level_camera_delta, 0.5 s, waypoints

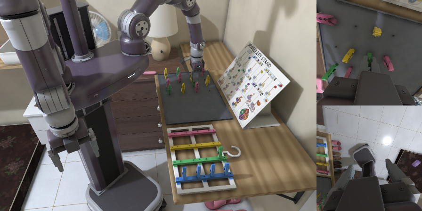R -252 531 412, 0 100 0, -88 0 -47, 94. L 194 739 1143, 0 100 0, 13 0 -99, 11. Base. Camera 802, -2 63 77, 100 3 0

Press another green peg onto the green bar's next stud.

R500500500500499500500 L501482499500500500489 B500500499
